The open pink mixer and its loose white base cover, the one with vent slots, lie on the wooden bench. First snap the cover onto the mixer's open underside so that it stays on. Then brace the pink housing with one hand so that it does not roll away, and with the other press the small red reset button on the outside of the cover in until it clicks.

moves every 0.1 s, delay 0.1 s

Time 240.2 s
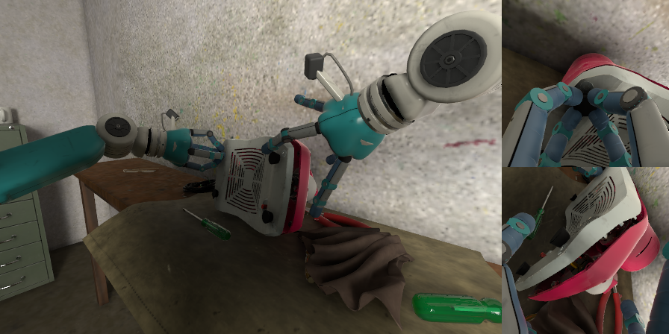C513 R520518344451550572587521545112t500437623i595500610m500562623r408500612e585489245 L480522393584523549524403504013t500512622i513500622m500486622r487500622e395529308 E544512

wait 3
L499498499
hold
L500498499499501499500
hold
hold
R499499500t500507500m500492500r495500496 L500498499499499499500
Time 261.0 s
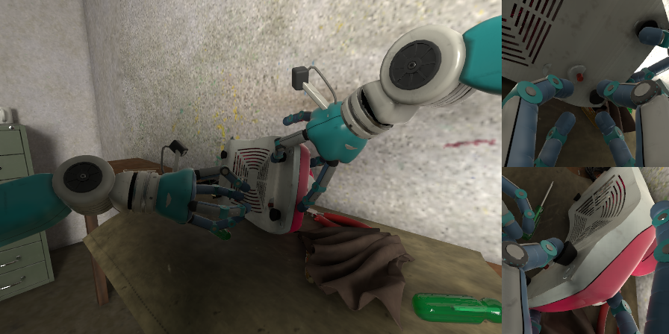C513 R518521349452554569587521545055t500466623i575500622m500534623r422500620e577490248 L496535344594520527520402501033t500523623i523500623m500477623r477500623e389537284 E544512

Lt500461492i495500507m500505506r504500506
Lt500458485i496500505m500505505r504500505
Lt500473488i494500502m500505503r505500503
Lr504500501
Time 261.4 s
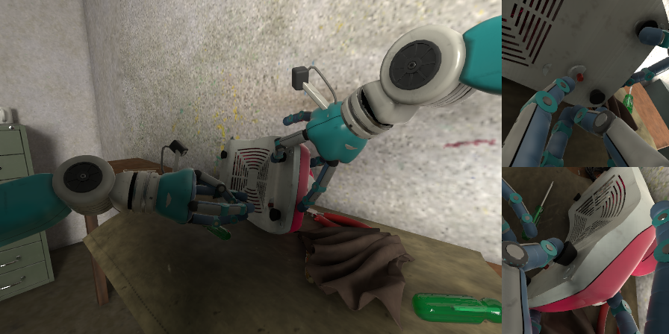C513 R518521349452554569587521545055t500466623i575500622m500534623r422500620e577490248 L496535344594520527520402501000t500485616i522500630m500479630r479500630e389537284 E544512

Lm500503500r504500499
Lt500498499i498500498m500511495r505500496
Lt500505503i495500489m500511486r506500487
Lt500513507i496500473m500507471r501500473
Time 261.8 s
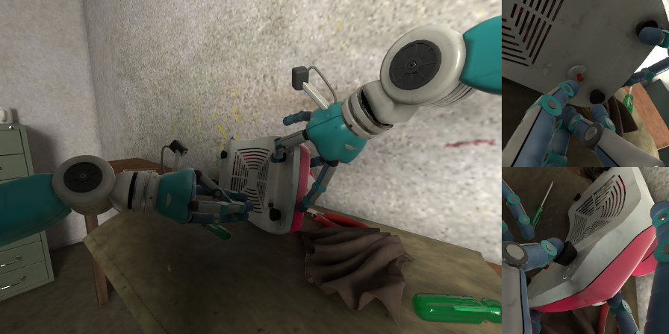C513 R518521349452554569587521545055t500466623i575500622m500534623r422500620e577490248 L496535344594520527520402501000t500483616i515500627m500480629r487500626e389537284 E544512

Lt500515507i503500465m500501464r494500465
Lt500514506i508500472m500504467
Lt500508503m500502478r493500485
Lt500505502i504500494
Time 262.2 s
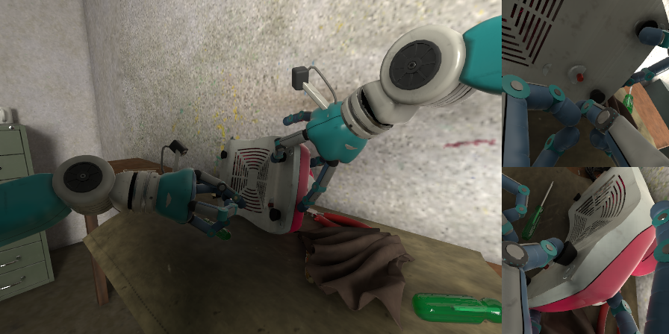C513 R518521349452554569587521545055t500466623i575500622m500534623r422500620e577490248 L496535344594520527520402501000t500496621i516500594m500483595r483500594e389537284 E544512

Li502500498m500498498r498500498
L500499500r499500499
L502499501
L505500501
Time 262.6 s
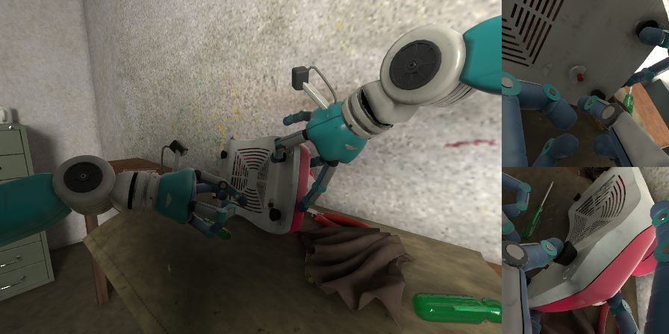C513 R518521349452554569587521545055t500466623i575500622m500534623r422500620e577490248 L496535344594520527520402501005t500500623i519500591m500481591r481500591e390537284 E544512

L508501502
L510502503
L511502503
L510502502
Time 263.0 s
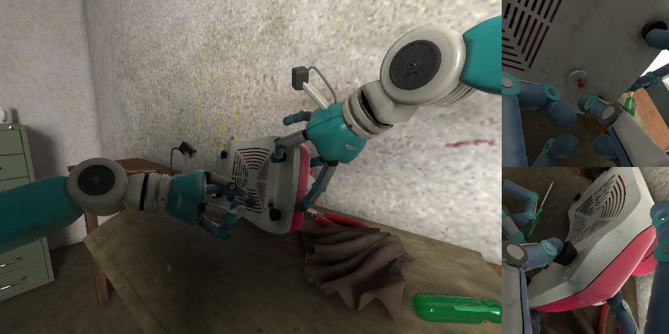C513 R518521349452554569587521545055t500466623i575500622m500534623r422500620e577490248 L499536346594520527520402501005t500500623i519500591m500481591r481500591e392539286 E544512

L508501502
L506501502
L505500501
L503500501500501500500
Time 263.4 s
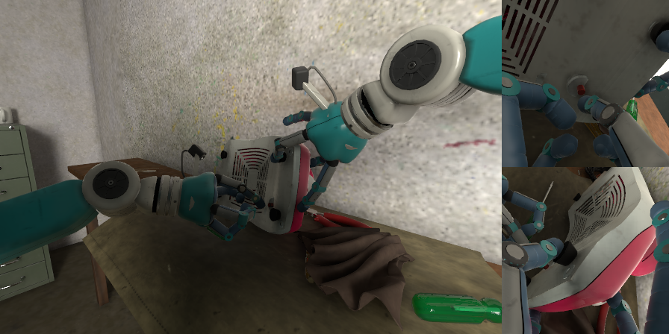C513 R518521349452554569587521545055t500466623i575500622m500534623r422500620e577490248 L503537347594520528520402501005t500500623i519500591m500481591r481500591e396541288 E544512

Rm500472490
hold
L500498499
Rm500473490
hold
Rt500519493 L501499500
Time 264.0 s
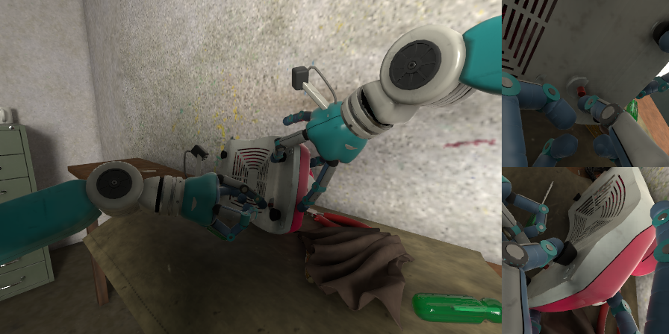C513 R518521349452554569587521545055t500465623i575500622m500534623r422500620e577490248 L504538347594520527520402501005t500500623i519500591m500481591r481500591e396541289 E544512

Rm500474490 L503499501
L503499501
L502500501
Rt500520493m500473490 L501500501
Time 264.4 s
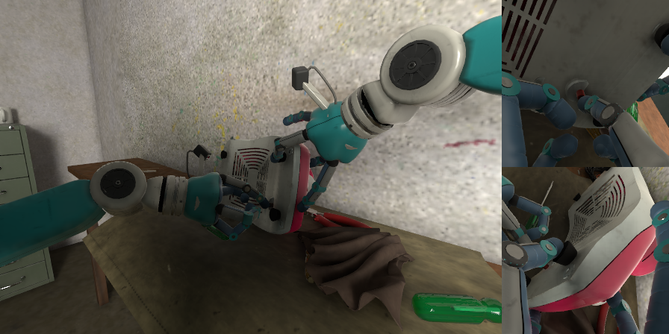C513 R518521349452554569587521544055t500465623i575500622m500534623r422500620e577490248 L505538348594520527520402501005t500500623i519500591m500481591r481500591e397541290 E544512

L501499500
L501499500
L502499501
hold
L502500501
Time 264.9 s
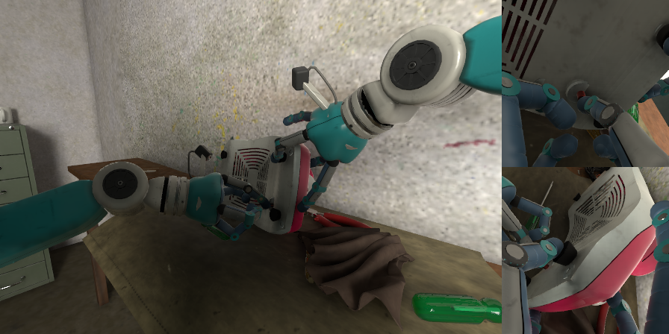C513 R518521349452554569587521544055t500465623i575500622m500534623r422500620e577490248 L505538348594520527520402501004t500499623i519500591m500481591r481500591e398542290 E544512

Lt500502501
L502500501
hold
L502499501
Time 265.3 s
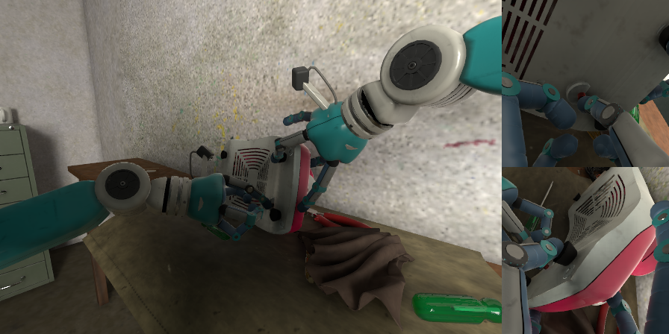C512 R518521349452554569587521544055t500465623i575500622m500534623r422500620e577490248 L506538348594520527520402501005t500499623i519500591m500481591r481500591e398542291 E544512

R500499500500500500500 L500499500
hold
Lt500502501
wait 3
L500499500t500502501
L499499500
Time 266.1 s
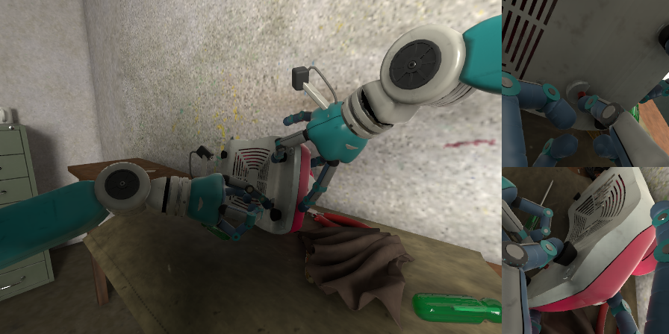C512 R518521349452554569587520544055t500465623i575500622m500534623r422500621e577490248 L506538348594520527520402501005t500500623i519500591m500481591r481500591e398542290 E544512

L498498499
L498498499
Rm500474490 L497498498
L494497497
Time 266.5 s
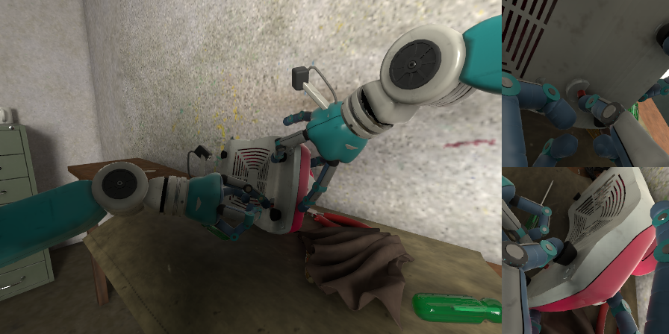C513 R518521349452554569587521544055t500465623i575500622m500534623r422500621e577490248 L505538348594520527520402501007t500501624i519500591m500481591r481500591e397542290 E544512

L489496497t500499500
L486494498
Rm500473490 L481491502
L477490507
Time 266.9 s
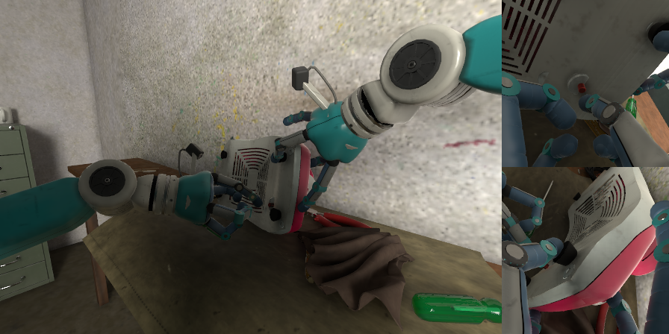C513 R518521349452554569587520544055t500465623i575500622m500534623r422500621e577490248 L500536347594520527520402501006t500501624i519500591m500481591r481500591e392538287 E544512

L477490513
L479490517500499500500
L481490519
Rm500474490 L481490518
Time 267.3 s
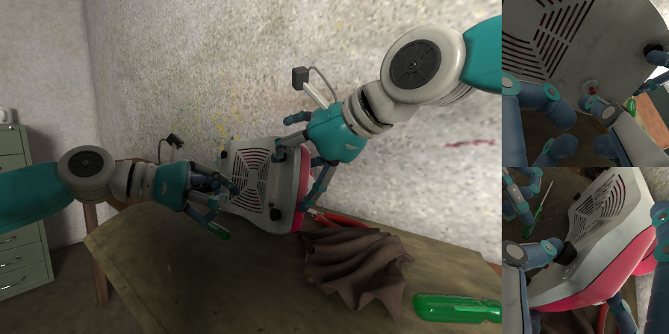C513 R518521349452554569587521544055t500465623i575500622m500534623r422500621e577490248 L491532352594520527520402501006t500500624i519500591m500481591r481500591e388534288 E544512

L484492515
L489494511
L495496506
hold
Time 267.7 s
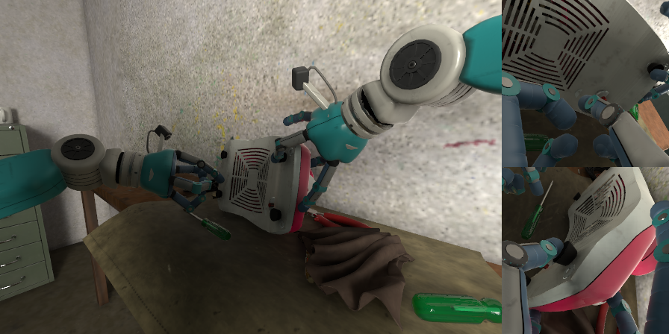C513 R518521349452554569587520544055t500465623i575500622m500534623r422500621e577490248 L484529358594520527520402501006t500500624i519500591m500481591r481500591e387532289 E544512

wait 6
Lt500503501i501500503m500499503r499500503
Lt500520506i508500518m500491518r492500518
Lt500546507i529500532m500471531r471500532
Lt500561501i543500529m500457529r457500529
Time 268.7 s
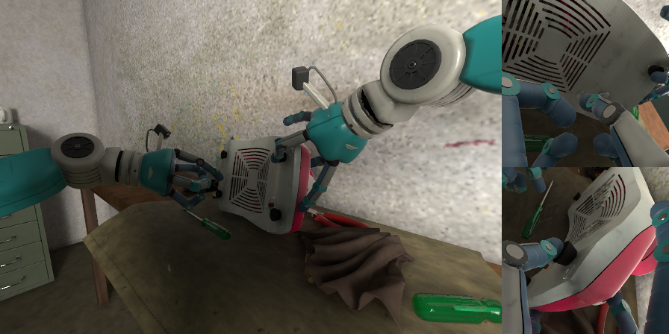C513 R518521349452554569587520544055t500465623i575500622m500534623r422500621e577490248 L484529358594520527520402501012t500505625i520500596m500480596r480500595e387532289 E544512

Lt500553494i546500515m500455515r454500515
L500499500
Lt500515495r485500499
Lm500494499
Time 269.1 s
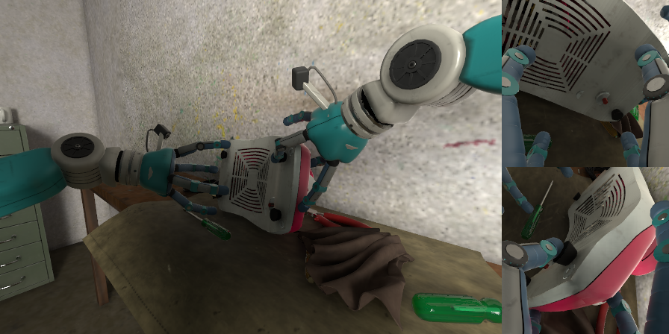C513 R518521349452554569587520544055t500465623i575500622m500534623r422500621e577490248 L484529359594520527520402501120t500567625i567500624m500433624r433500624e387532289 E544512

Lt500503499i502500500r498500500
L499498501t500491500i491500500m500509500r509500500
L499497503t500488500i488500500m500512500r512500500
L498496506500499500500t500489500i489500500m500511500
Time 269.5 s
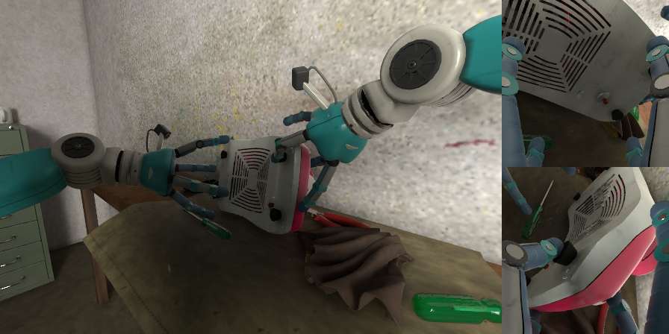C513 R518521349452554569587520544055t500465623i575500622m500534623r422500621e577490248 L484529359594520527520402501123t500568624i568500624m500432624r432500624e387532289 E544512

L498496508500497500500t500491499i490500499m500510499r510500499
L497496510500496501500t500494499i489500499m500511499r510500499
L497496511500497501500t500495500i489500500m500511500r511500500
L498496511500497500500t500495500i488500500m500512500r512500500
